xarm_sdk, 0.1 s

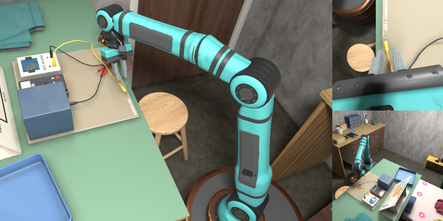R 668 -253 85, -26 28 -92, 69 73 3, 22. Camera 464 618 986, 0 -64 -77, -98 -17 14
arm.set_servo_cartesian([668.3, -253.3, 85.0, 178.3, -22.4, 137.4])
arm.set_gripper_position(173)

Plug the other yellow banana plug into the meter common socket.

arm.set_servo_cartesian([661.3, -253.9, 72.9, 179.8, -25.7, 136.5])
